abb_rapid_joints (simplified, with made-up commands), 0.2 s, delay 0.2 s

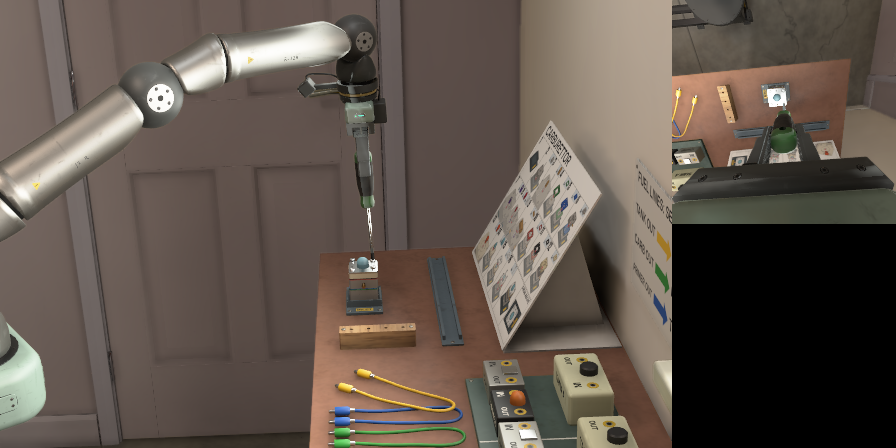R joints 2 57 -7 33 6 87 30, 750 -45 255, 5 1 -100, 58 82 3, 32. Torso joints 579. Base. Camera -308 -1557 845, 51 78 -35, 82 -56 -5
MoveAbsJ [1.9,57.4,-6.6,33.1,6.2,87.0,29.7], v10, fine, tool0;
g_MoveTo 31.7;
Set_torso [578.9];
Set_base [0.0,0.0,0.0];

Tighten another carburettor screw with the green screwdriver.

MoveAbsJ [1.6,56.8,-6.7,35.9,6.0,84.7,29.7], v60, fine, tool0;
g_MoveTo 26.0;
Set_base [0.1,0.0,0.0];
